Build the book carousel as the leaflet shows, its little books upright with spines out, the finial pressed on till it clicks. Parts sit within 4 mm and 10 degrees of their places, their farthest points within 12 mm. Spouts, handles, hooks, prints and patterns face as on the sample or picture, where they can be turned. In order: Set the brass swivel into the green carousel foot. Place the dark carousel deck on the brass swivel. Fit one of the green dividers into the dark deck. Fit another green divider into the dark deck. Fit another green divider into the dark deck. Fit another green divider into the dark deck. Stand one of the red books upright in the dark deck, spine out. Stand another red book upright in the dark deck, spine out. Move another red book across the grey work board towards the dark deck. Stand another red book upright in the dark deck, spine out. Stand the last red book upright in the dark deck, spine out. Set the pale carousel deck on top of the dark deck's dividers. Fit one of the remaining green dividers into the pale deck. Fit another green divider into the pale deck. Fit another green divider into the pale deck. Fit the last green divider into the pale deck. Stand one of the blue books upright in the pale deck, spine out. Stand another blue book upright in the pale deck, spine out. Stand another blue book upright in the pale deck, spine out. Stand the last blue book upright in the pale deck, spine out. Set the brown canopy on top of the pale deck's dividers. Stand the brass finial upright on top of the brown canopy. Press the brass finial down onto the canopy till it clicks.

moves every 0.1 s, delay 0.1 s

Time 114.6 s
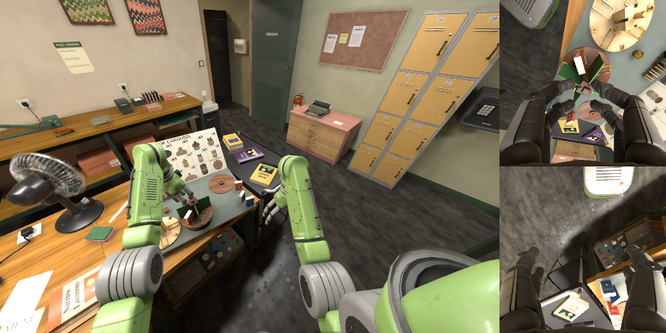C540 R535648348500600500403500477126t518426647i518574647m482574647r482426647e543612276 L431637363511598515415502553024t519520646i518480647m482480646r482520647e439600281 E486540

hold
hold
hold
hold
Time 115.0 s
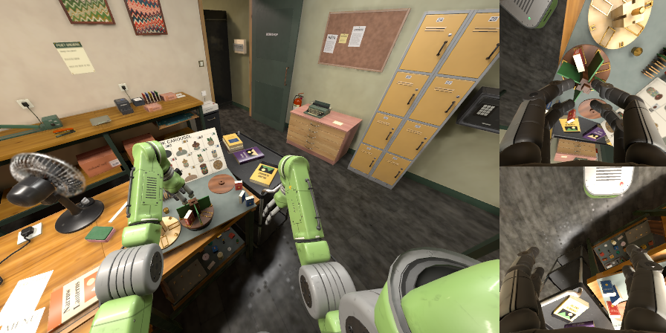C540 R535648348500600500403500477126t518426647i518574647m482574647r482426647e543612276 L431637363511598516415501553024t519520646i518480647m482480646r482520647e439600281 E486540

hold
L500500500
hold
hold
hold
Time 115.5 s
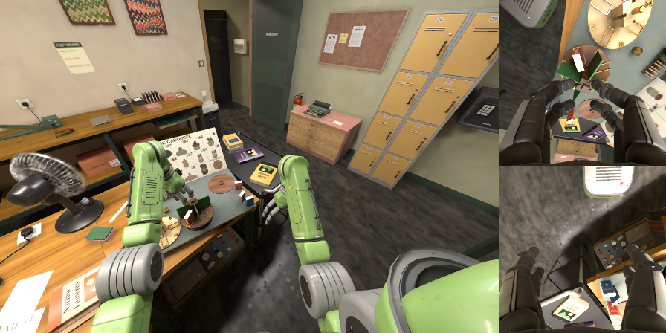C540 R535648348500600500403500477126t518426647i518574647m482574647r482426647e543612276 L431637363511598516415501553024t519520646i518480647m482480646r482520647e439600281 E486540

B503499496
B511496484
B523492468
L502501503499500501500 B534488454
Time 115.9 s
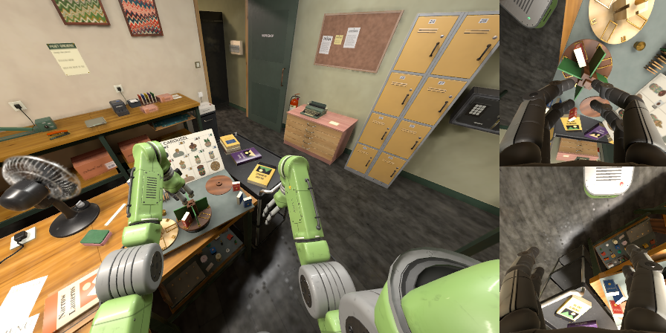C540 R536648350500600500403500477126t518426647i518574647m482574647r482426647e544612280 L432637365511598516415501553024t519520646i518480647m482480646r482520647e440600285 E486540

B541486445
B543485442
B540486446
B532488456
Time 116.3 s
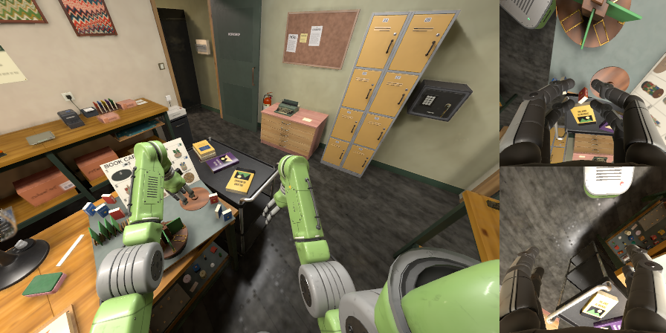C540 R536649348500600499403500477126t518426647i518574647m482574647r482426647e543612274 L432638363511598514415501553024t519520646i518480647m482480646r482520647e439599279 E486540

B521492470
hold
hold
hold
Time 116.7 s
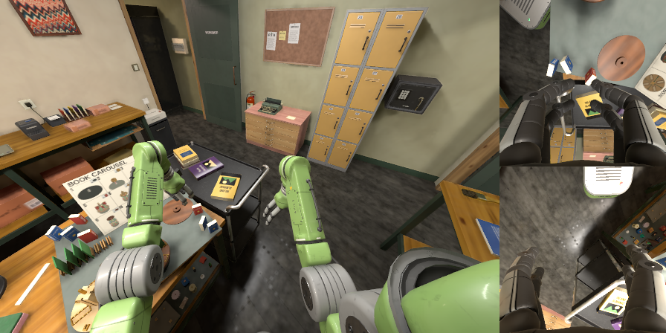C540 R535648347499600500403499477126t518426647i518574647m482574647r482426647e542612273 L431637361510598515415501553024t519520646i518480647m482480646r482520647e438600279 E486540

hold
hold
hold
hold
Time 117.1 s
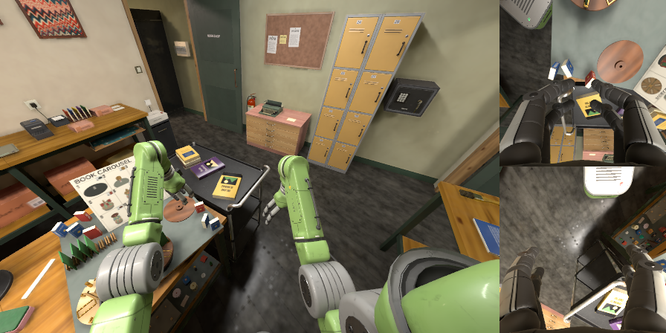C540 R536648349500600500403500477126t518426647i518574647m482574647r482426647e544612277 L432637364511598515415501553024t519520646i518480647m482480646r482520647e440600282 E486540

hold
hold
hold
hold
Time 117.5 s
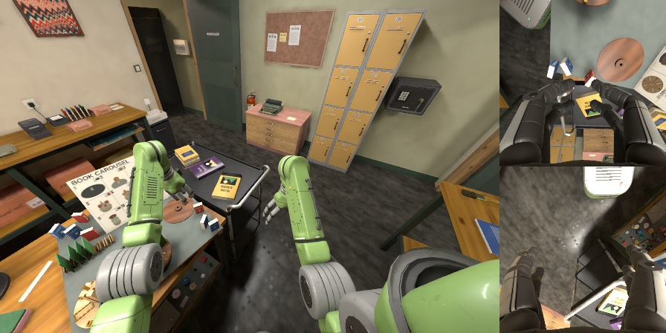C540 R535648348500600500403500477126t518426647i518574647m482574647r482426647e543612276 L431637363510598515415501553024t519520646i518480647m482480646r482520647e439600281 E486540

E508503
E531511
E561521
E582528
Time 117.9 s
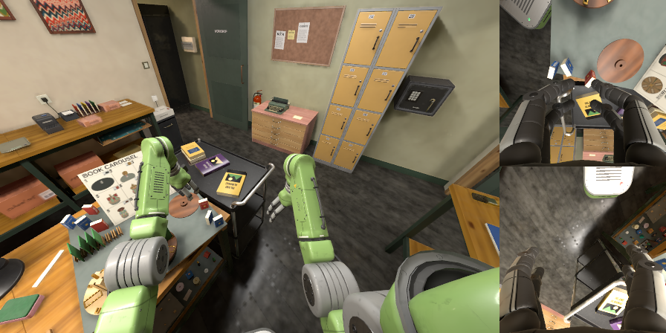C542 R548648345500600500401500487126t518426647i518574647m482574647r482426647e548611272 L446636370512598514421501561024t519520646i518480647m482480646r482520647e445599288 E492542

E583528
E562521
hold
hold
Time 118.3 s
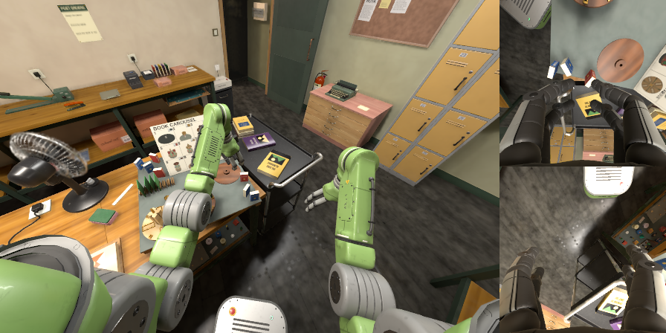C548 R579645327500600500401500516126t518426647i518574647m482574647r482426647e558609258 L489634381516598510442501581024t519520646i518480647m482480646r482520647e464597303 E509548

hold
hold
hold
hold
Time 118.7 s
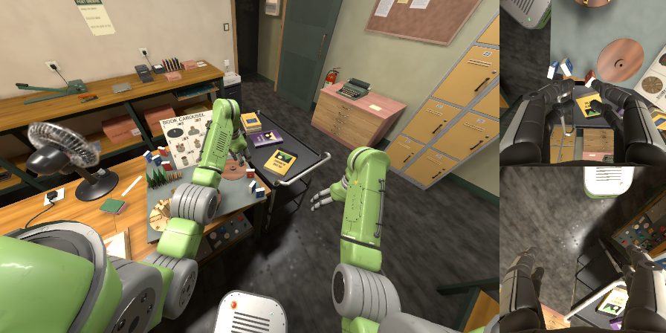C548 R581645326500600500402500518126t518426647i518574647m482574647r482426647e559609256 L491634381516598510443501582024t519520646i518480647m482480646r482520647e466597303 E510548

L501504503500503500500t500502501i500499500m500499501r500501500
L504511510500508500500t500502500i500498499m500498500
L507519517501515500500i500498500r500502500
L508526523501520500500m500499500r500501500
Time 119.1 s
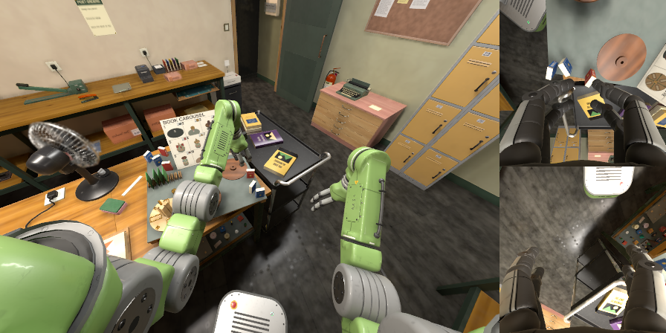C548 R581645326500600500402500518126t518426647i518574647m482574647r482426647e559609257 L493639386517598508453501588027t519522647i518479646m482478646r482521647e467597308 E510548

L509533525501525500500
L508536523502526499500
L506535516502523499500
L503531509502518499500
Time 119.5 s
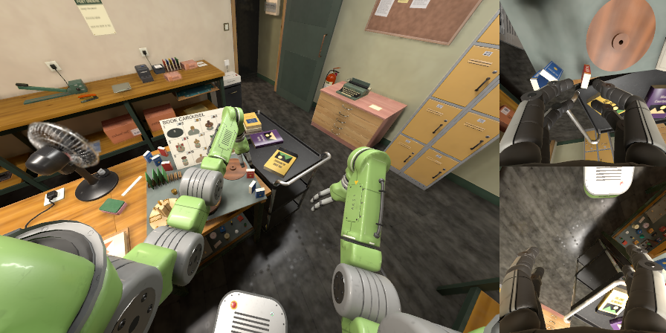C548 R581645326500600500402500518126t518426647i518574647m482574647r482426647e559609256 L497654395519598502487501599028t519522646i518478647m482478647r482522647e468595317 E510548

Re501499502 L501524504502511499500e502508510
L500519501
L500513499
L500508499
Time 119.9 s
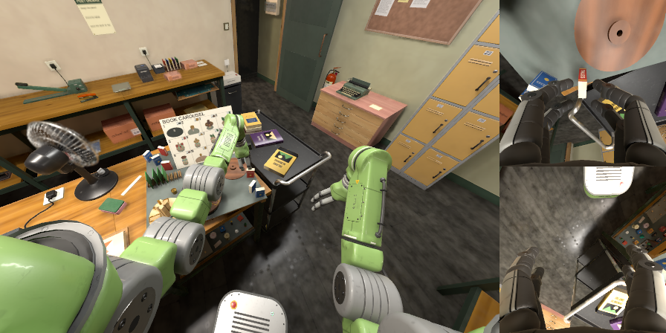C548 R581644326500600500402500518126t518426647i518574647m482574647r482426647e559608256 L497661396520598501497500600028t519522646i518478647m482478647r482522647e469597320 E510548

hold
L500501499500500500500
hold
hold
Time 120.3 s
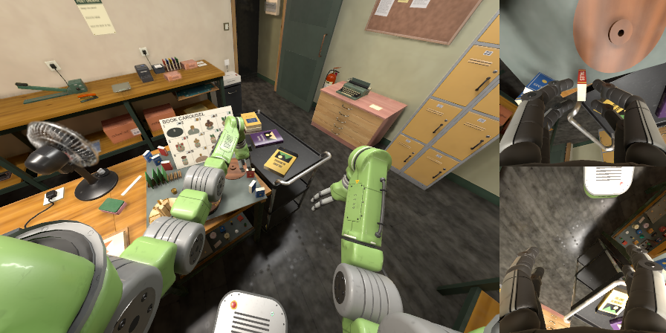C548 R581644326500600500402500518126t518426647i518574647m482574647r482426647e559608256 L497663397519598501497500600028t519522646i518478647m482478647r482522647e469597320 E510548

hold
L499502498
L499507497
L499513498
L500517498500500501500
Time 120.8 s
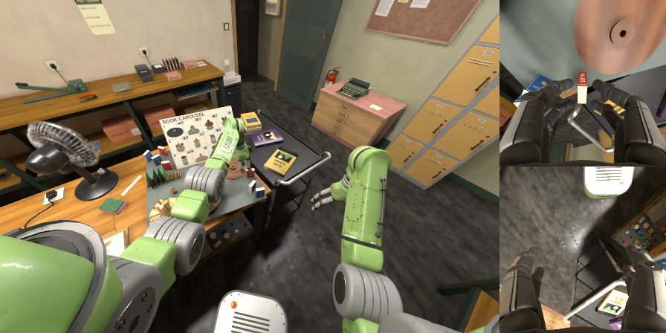C548 R581644326500600500402500518126t518426647i518574647m482574647r482426647e559608256 L497666396519598501497500600028t519522646i518478647m482478647r482522647e469599320 E510548

L499516498
L499512498500500500500
L499506499
hold
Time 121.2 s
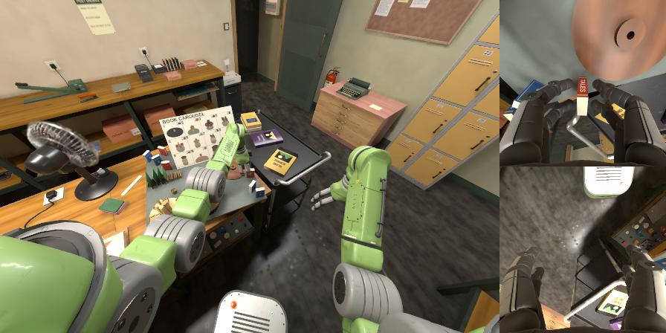C548 R581644326500600500402500518126t518426647i518574647m482574647r482426647e559608256 L497672396519598501497500600028t519522646i518478647m482478647r482522647e469600320 E510548

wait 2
Lt500495500i500506500m500505500r500494500
hold
Li500506500m500505500r500494500
Lt500496500i500506500m500505500r500494500
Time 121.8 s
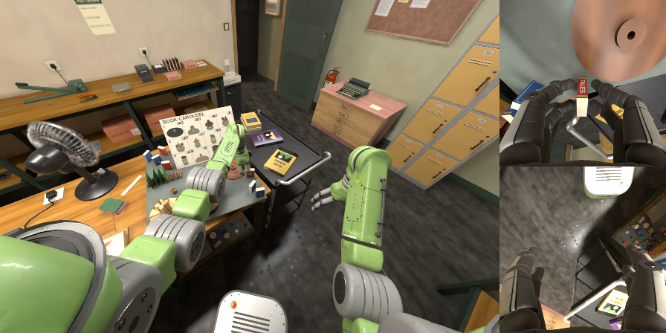C548 R581644326500600500402500518126t518426647i518574647m482574647r482426647e559608256 L497672396519598501497500600019t519518646i518482647m482482647r482517647e469600321 E510548

Lt500496500i500506500m500505500r500494500
Lt500496500i500506500m500506500r500494500
Lt500496500i500506499m500501499r500499499
Lt500496500i500506500m500500499
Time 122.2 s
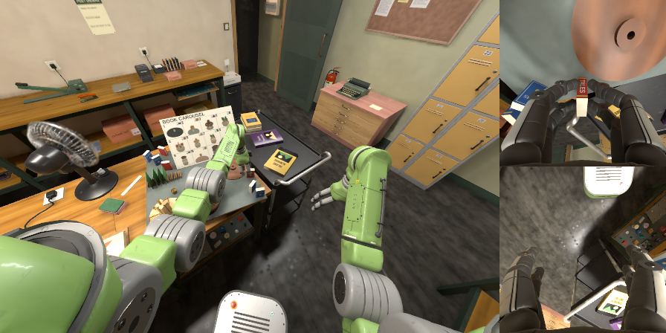C548 R581644326500600500402500518126t518426647i518574647m482574647r482426647e559608256 L497672396519598501497500600008t519513646i518489647m482484648r482514648e469600321 E510548

L500500498t500496500i500506500
Lt500496500
Lt500496501
Lt500495500
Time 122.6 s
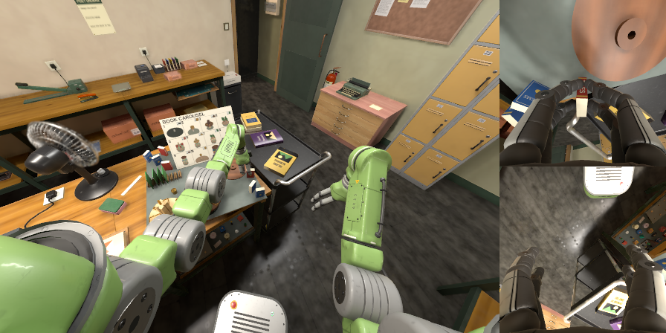C548 R581644326500600500402500518126t518426647i518574647m482574647r482426647e559608256 L497672396519598501497500600000t519509646i518494647m482483647r482515647e469600321 E510548

Lt500498498i500506497m500505498r500495498
Lt500498498i500507497m500506498r500494498
hold
hold
L499496498
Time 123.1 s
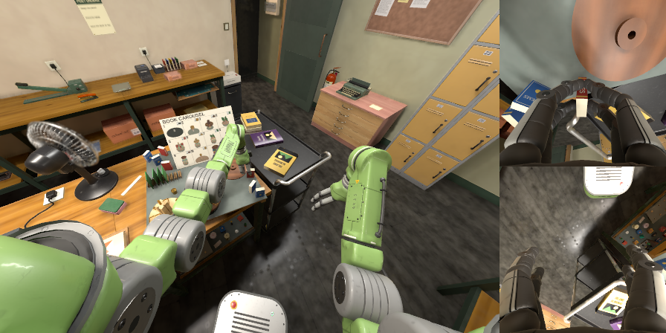C548 R581644326500600500402500518126t518426647i518574647m482574647r482426647e559608256 L497672396519598501497500600000t519508647i518495647m482484646r482514646e469600321 E510548

L498491499
L494487501501500500500
L486484504502500499500
L475482507507501498500
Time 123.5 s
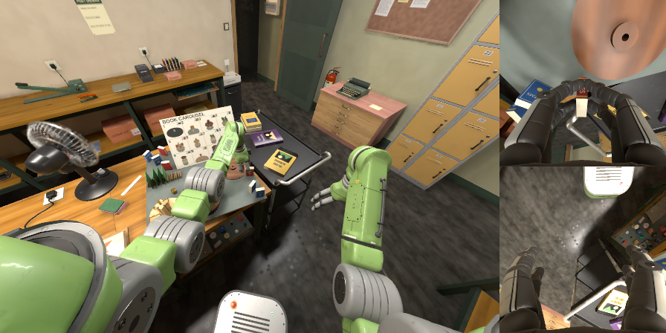C548 R581644326500600500402500518126t518426647i518574647m482574647r482426647e559608256 L494667397519598502497499600000t519508647i518496647m482484646r482514646e467599320 E510548

L462479510513503498500
L454478508518505498500
L450478504521506499500
L449479498521506501500
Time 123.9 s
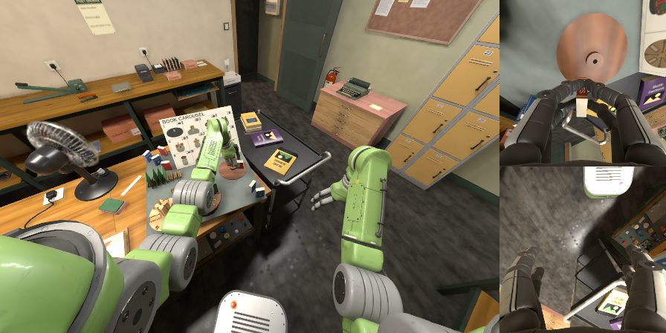C548 R581644326500600500402500518126t518426647i518574647m482574647r482426647e559608256 L477658402523594524503475597000t519508647i518496647m482484646r482514646e458608310 E510548

L449480494517506504500
L450482491512506506500t500498498
L450484488505506507500
L451485484501506507500i500505498
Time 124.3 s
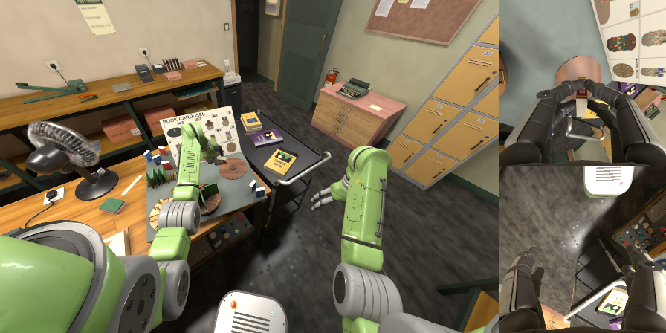C548 R581644326500600500402500518126t518426647i518574647m482574647r482426647e559608257 L455651400519590539514458590000t519509646i518496647m482484646r482514646e450614300 E510548

L451485480499507507500
L452488476496507507500
L454489471491506506500
L461492468486506505500
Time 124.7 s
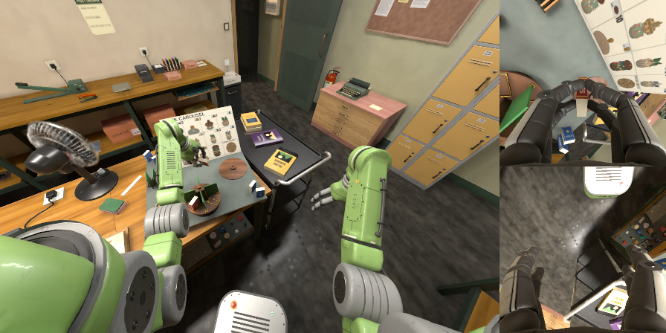C548 R581644326500600500402500518126t518426647i518574647m482574647r482426647e559608256 L437646391515593535525462589000t519509646i518496647m482484646r482514646e444612297 E510548

L469496466482506502500i500504498
L479502465480506500500
L489508462481505498500
L500513462483505498500
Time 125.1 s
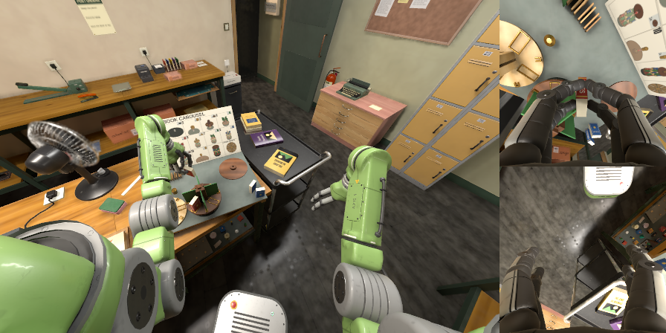C548 R581644326500600500402500518126t518426647i518574647m482574647r482426647e559608257 L425646374515599507534488593000t519509646i518496646m482484646r482514646e438602298 E510548

L507516464486504498500t500498499
L511514472491503498500i500503498
L510512481495502499500
L506510490
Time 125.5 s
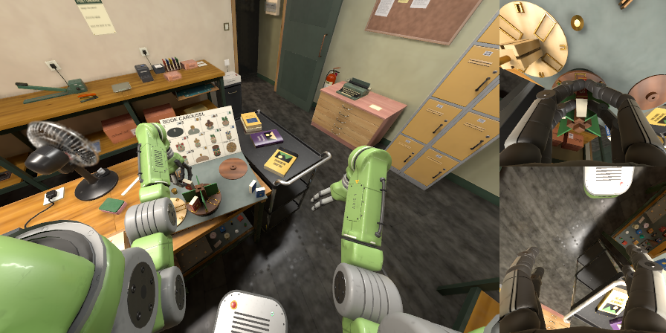C548 R581644326500600500402500518126t518426647i518574647m482574647r482426647e559608257 L427652363518598493538499592000t519509646i518496646m482484646r482514646e440602294 E510548

L503509496
L501506498
hold
L500500499
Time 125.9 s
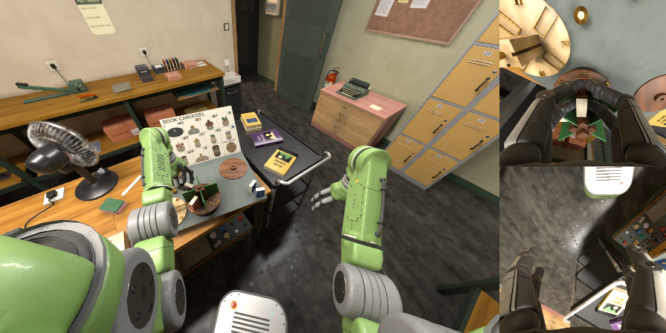C548 R581644326500600500402500518126t518426647i518574647m482574647r482426647e559608257 L428655362518598492539500592000t519509646i518496646m482484646r482514646e440604293 E510548

hold
hold
hold
hold
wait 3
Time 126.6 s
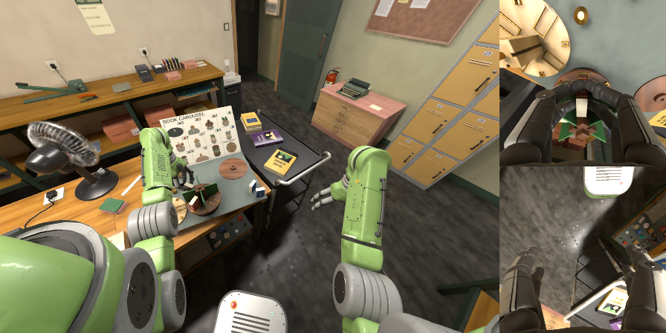C548 R581644326500600500402500518126t518426647i518574647m482574647r482426647e559608257 L428655362518598492539500592000t519509646i518496646m482484646r482514646e440604293 E510548

L501499499
hold
hold
hold
hold
hold
hold
hold
hold
hold
hold
Li500504498
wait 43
Li500503498
hold
hold
Li500503499
hold
hold
hold
L501500499
L502501500
L502502500499501500500
L501503500
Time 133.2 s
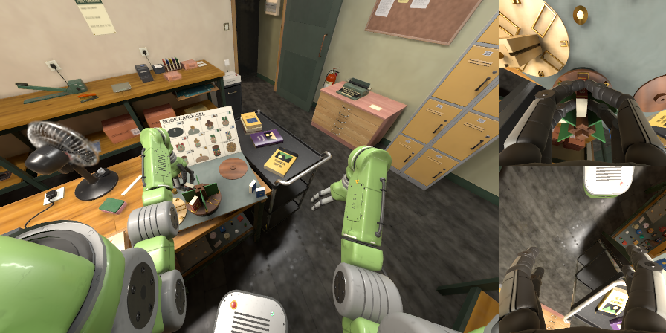C548 R581644326500600500402500518126t518426647i518574647m482574647r482426647e559608257 L429656362517598492539500592000t519509646i518496646m482484646r482514646e440604294 E510548

L500503499500500500500
L500503499i500504498
L501503498
L501504498
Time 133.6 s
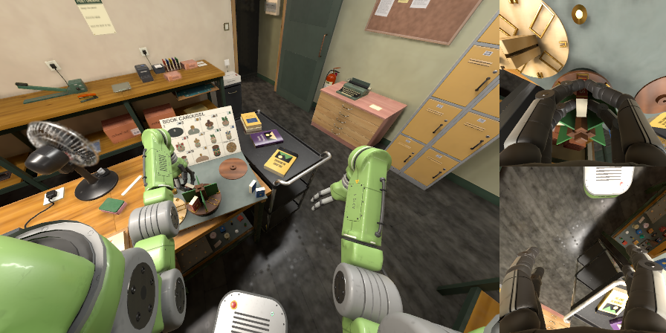C548 R581644326500600500402500518126t518426647i518574647m482574647r482426647e559608257 L428657362517598492539501592000t519509646i518496646m482484646r482514646e440605294 E510548

L500504498i500504499
L500504499
L500503499
hold
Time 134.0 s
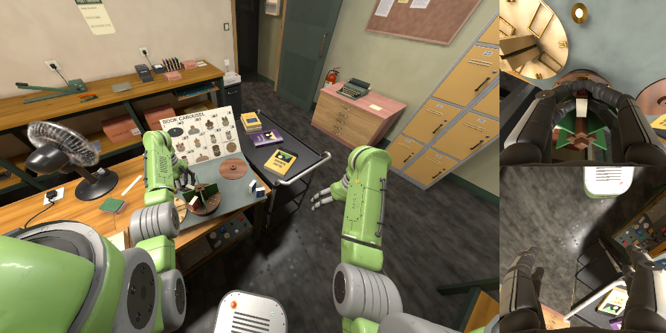C548 R581644326500600500402500518126t518426647i518574647m482574647r482426647e559608257 L429660362517598492539501592000t519509646i518496646m482484646r482513646e440606294 E510548

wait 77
Li500503498
hold
hold
hold
Lt500501500i500499500m500503499r500498499
Lt500507501i500490501m500499500r500502500
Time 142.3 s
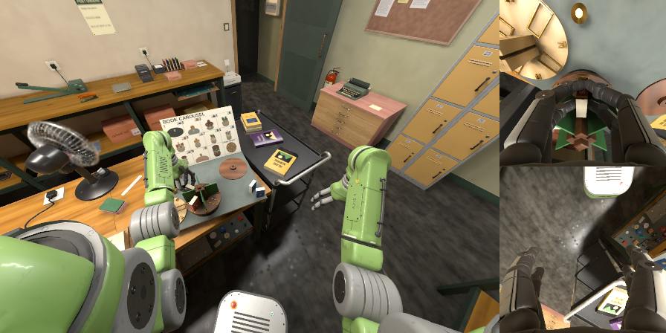C548 R581644326500600500402500518126t518426647i518574647m482574647r482426647e559608257 L428660362518598492539501592000t519509646i518495646m482484646r482513646e440606294 E510548

Lt500512501i500484501m500497500r500506500
Li500485501m500496501r500506501
Lm500497500r500505500
Li500496500m500498500
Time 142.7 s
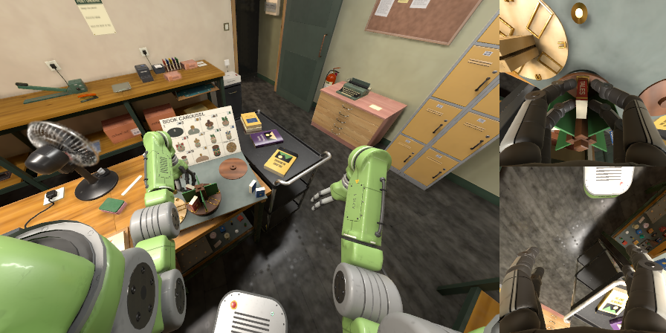C548 R581644326500600500402500518126t518426647i518574647m482574647r482426647e559608257 L428660362517598491539501592024t519521647i518480647m482480647r482519647e440606294 E510548

Lr500501500
L501498498t500499500i500501500
L501492499
L500484499
L500479499500498500500
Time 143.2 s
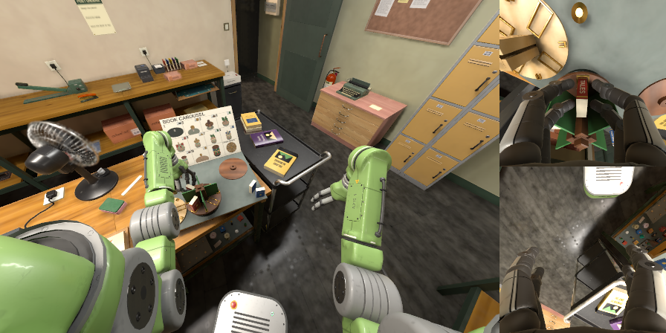C548 R581644326500600500402500518126t518426647i518574647m482574647r482426647e559608257 L429658362517598492539501592024t519520647i518480647m482480646r482520647e440604294 E510548

L500479498500495501500
L498481499501487502500
L496484501501478503500
L492487501500471504500
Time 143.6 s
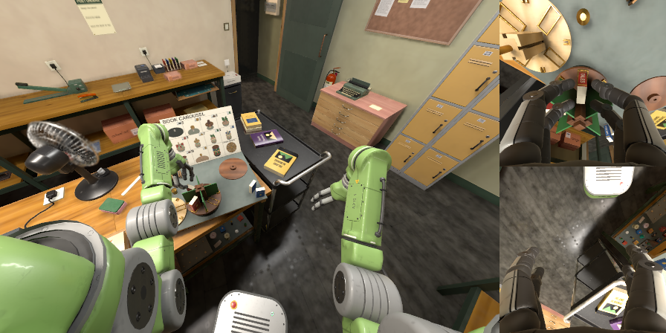C548 R581644326500600500402500518126t518426647i518574647m482574647r482426647e559608257 L428650362516599495526500597024t519520647i518480647m482480646r482520647e440602293 E510548

L488490501500467505500
L488491499500467505500
L489490497499468505500e501498496
L491490495499470505500e501494496
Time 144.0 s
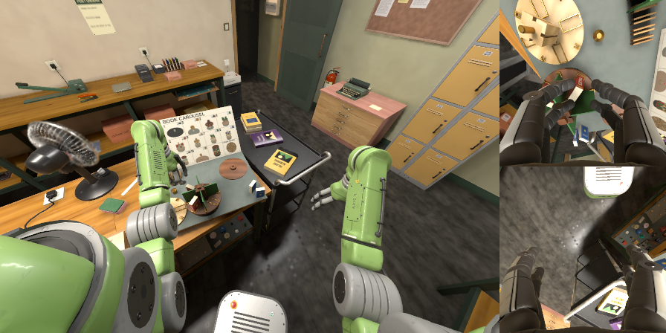C548 R581644326500600500402500518126t518426647i518574647m482574647r482426647e559608257 L423646363510599502479501598024t519520647i518480647m482480646r482520647e440604291 E510548

L493489495499474504500
L495491495498481503500
L496492497499487502500
L499496498499493501500
